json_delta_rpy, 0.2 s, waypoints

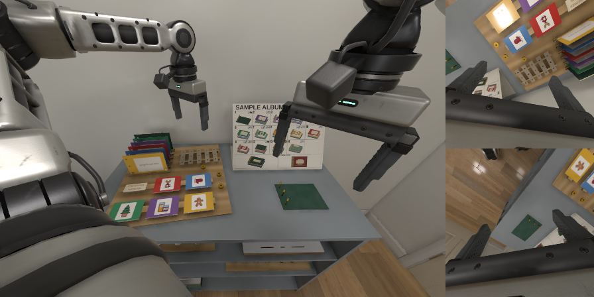R 339 45 340, 0 0 -100, 0 100 0, 110. L 384 396 291, 0 0 -100, 0 100 0, 110. Base. Camera 108 53 504, 63 49 -60, 62 -79 0

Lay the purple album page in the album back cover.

{"right": {"position": {"x": -1.1, "y": -1.4, "z": -4.0}, "rotation": {"roll": 0.6, "pitch": 2.4, "yaw": -4.0}, "grip": 0.64}, "left": {"position": {"x": -3.8, "y": 9.6, "z": 3.0}, "rotation": {"roll": 0.7, "pitch": -0.1, "yaw": -1.5}}}
